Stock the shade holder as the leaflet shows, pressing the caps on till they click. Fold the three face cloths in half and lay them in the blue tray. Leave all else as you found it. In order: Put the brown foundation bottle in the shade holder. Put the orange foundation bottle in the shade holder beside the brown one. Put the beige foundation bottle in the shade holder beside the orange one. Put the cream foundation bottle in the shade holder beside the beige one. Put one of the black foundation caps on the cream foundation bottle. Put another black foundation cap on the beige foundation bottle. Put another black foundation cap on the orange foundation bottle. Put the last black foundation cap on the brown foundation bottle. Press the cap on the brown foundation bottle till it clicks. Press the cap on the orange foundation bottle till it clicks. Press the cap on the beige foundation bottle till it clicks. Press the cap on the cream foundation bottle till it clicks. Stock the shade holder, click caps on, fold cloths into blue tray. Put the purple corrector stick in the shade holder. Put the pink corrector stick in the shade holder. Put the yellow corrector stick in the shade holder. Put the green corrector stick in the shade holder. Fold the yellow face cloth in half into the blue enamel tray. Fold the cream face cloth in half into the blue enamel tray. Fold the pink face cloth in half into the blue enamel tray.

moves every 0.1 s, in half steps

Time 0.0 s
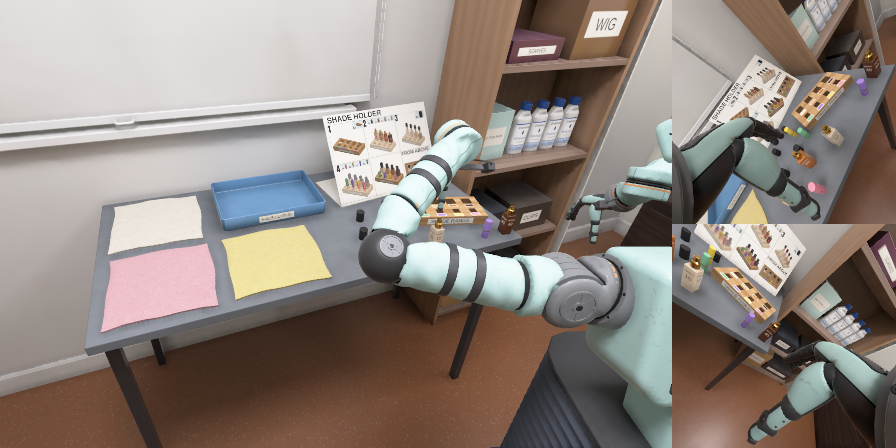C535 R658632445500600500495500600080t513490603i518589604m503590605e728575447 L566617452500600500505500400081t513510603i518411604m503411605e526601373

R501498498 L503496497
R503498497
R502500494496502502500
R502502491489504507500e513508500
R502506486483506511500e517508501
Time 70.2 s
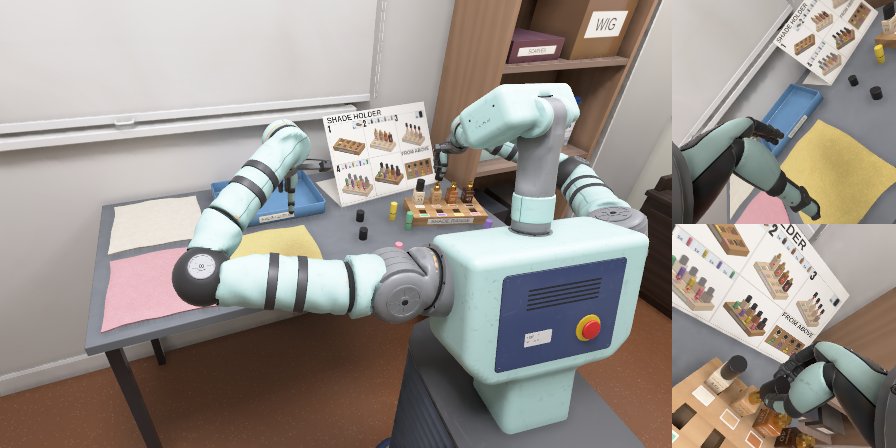C535 R589638528500600500489500599018t513521604i518552605m503552605e660611476 L478617444500600500525500403081t513510603i518411604m503411605e455601358

R503508497
hold
hold
R501496498
hold
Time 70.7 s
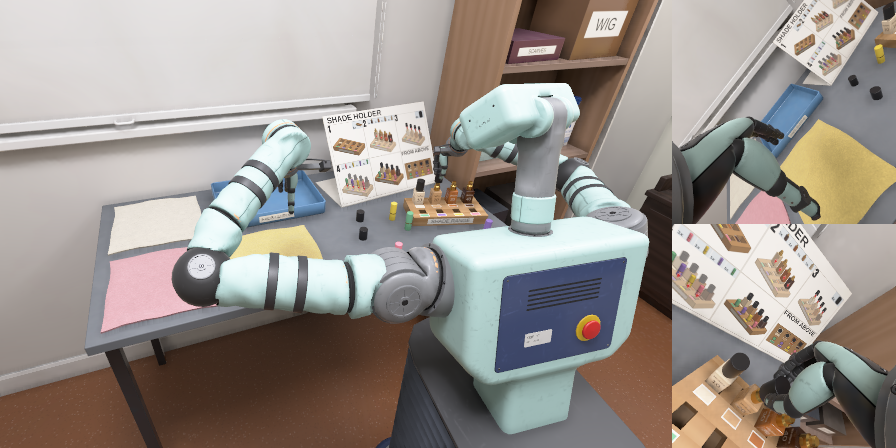C535 R589640528500600500489500599018t513521604i518552605m503552605e660612476 L478617443500600500525500403081t513510603i518411604m503411605e455601358

R502500501500500497500
R502502501500500494500
R502504501
R501506498
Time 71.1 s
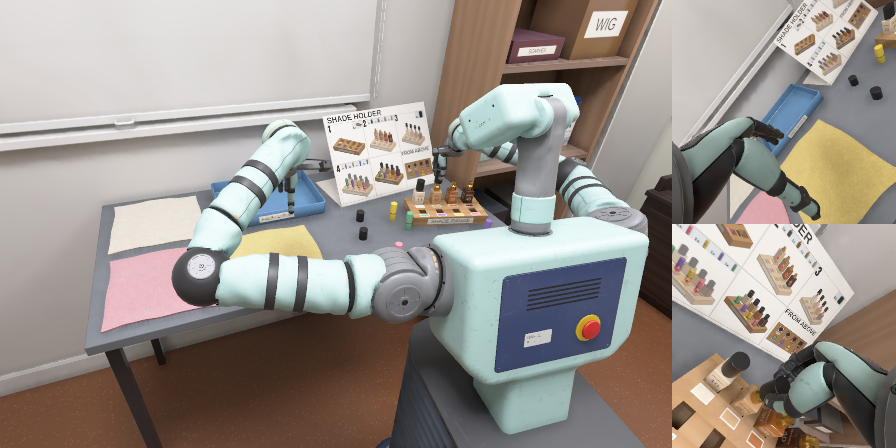C535 R589641529503600500489500599018t513521604i518552605m503552605e659612476 L478617444500600500525500403081t513510603i518411604m503411605e455601358

R503508497
R503508497
R501508498
R501506498
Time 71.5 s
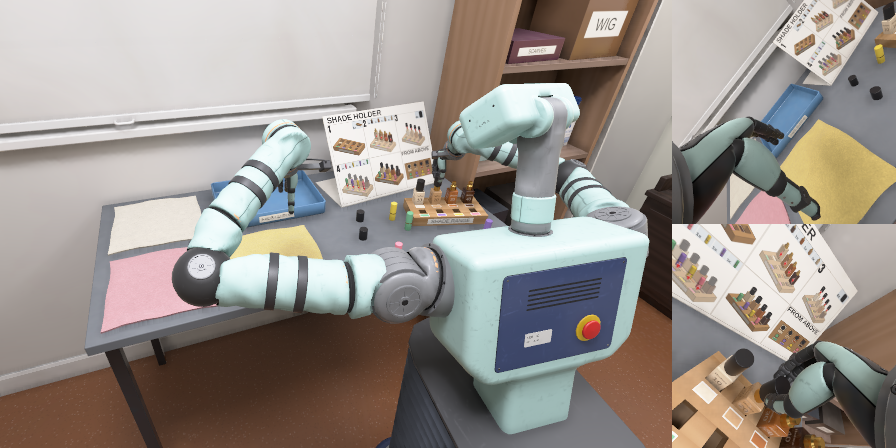C535 R589643529503600500489500599018t513521604i518552605m503552605e659613476 L478617443500600500525500403081t513510603i518411604m503411605e455601358

R501504498
R503504497
R503504497
R501504498
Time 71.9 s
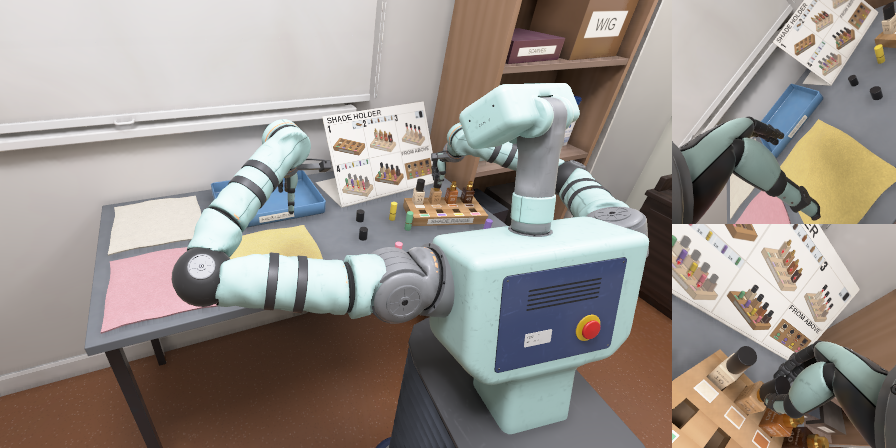C535 R589645529503600500489500599018t513521604i518552605m503552605e659614476 L478617443500600500525500403081t513510603i518411604m503411605e455601358

R501504498
R503506497
R503506497
R503504500
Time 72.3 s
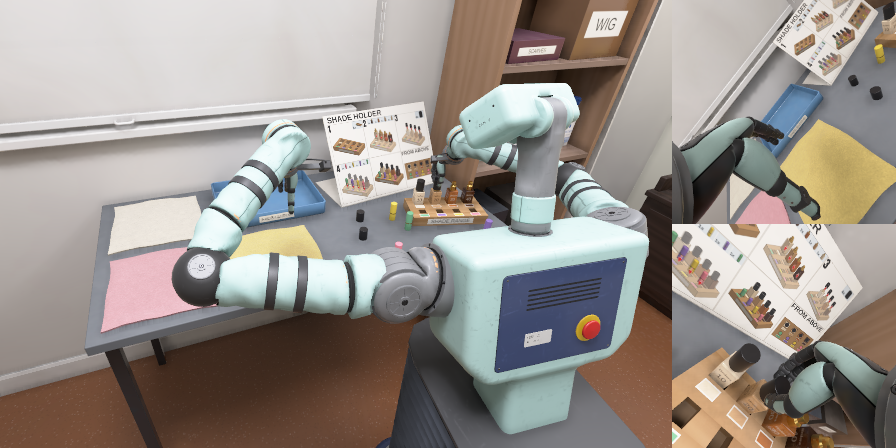C535 R589647528502600500489500599018t513521604i518552605m503552605e659615476 L478617444500600500525500403081t513510603i518411604m503411605e455601358

hold
hold
hold
Rt501507498i499496499m500498499
Rt501500500i500499500m500499500
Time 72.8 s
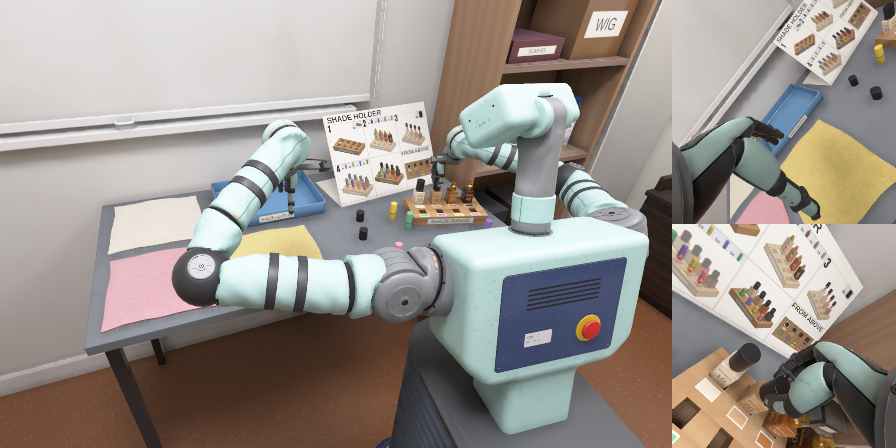C535 R589647529503600500489500599018t513521604i518552605m503552605e659615476 L478617443500600500525500403081t513510603i518411604m503411605e455601358

Rt500499500i500501500m500501500
Rt500499500i500502500m500502500
Rt500498500i500502500m500503500
Rt500498500i500503500m500503500
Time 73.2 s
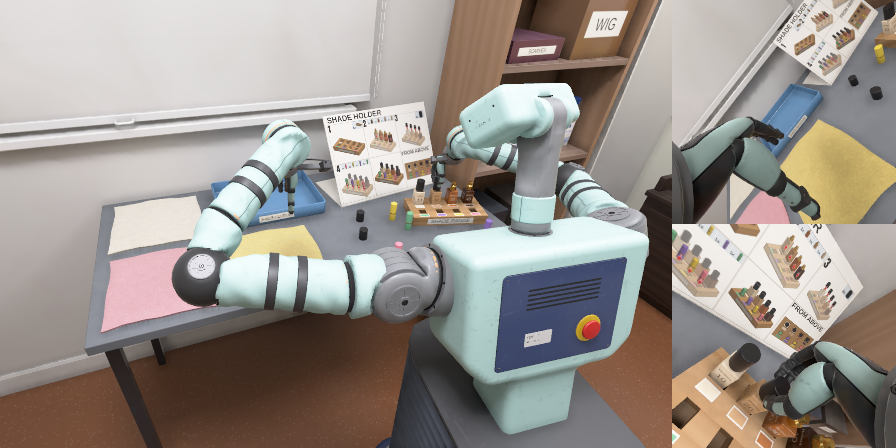C535 R589647529503600500489500599023t513519604i518554605m503555605e659615476 L478617443500600500525500403081t513510603i518411604m503411605e455601358

Rt500492500i500510500m500510500
Rt500492500i500512500m500512500
Rt500495500
hold
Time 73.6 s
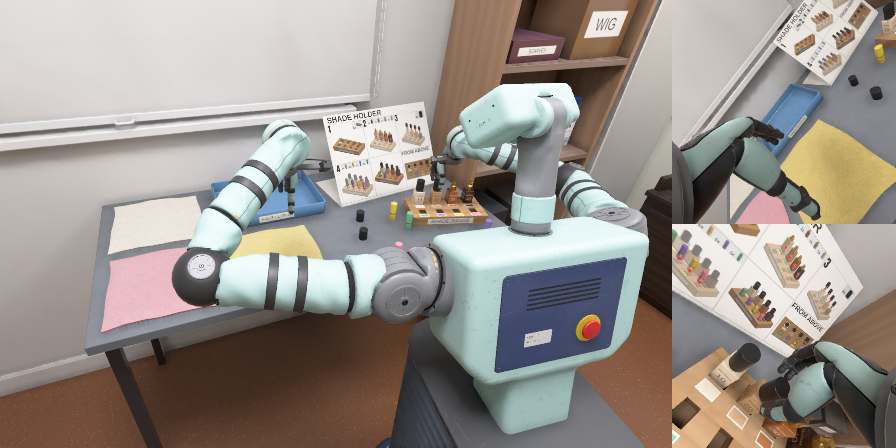C535 R589647529503600500489500599042t513511604i518566605m503567605e659615476 L478617443500600500525500403081t513510603i518411604m503411605e455601358

hold
Ri499501500
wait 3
R503484497
R503468497
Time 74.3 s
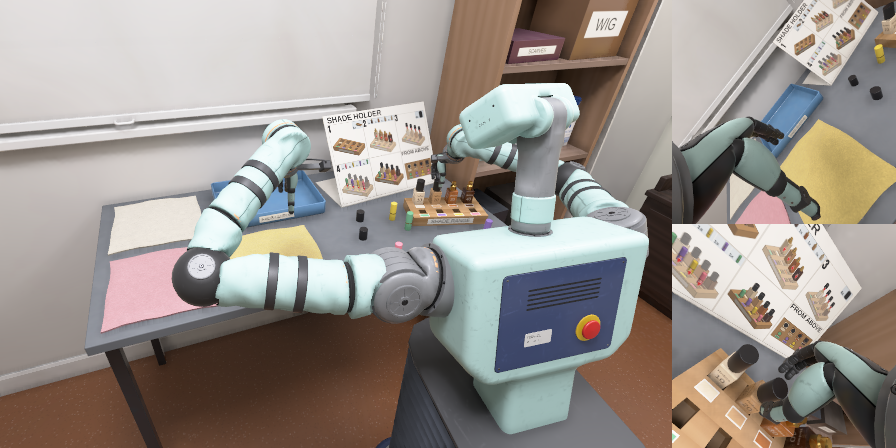C535 R589645529503600500489500599043t513511604i517567605m503568605e659614476 L478617444500600500525500403081t513510603i518411604m503411605e455601358

R500458497
R495454493
R479458482499498502500
R460470469499496502500
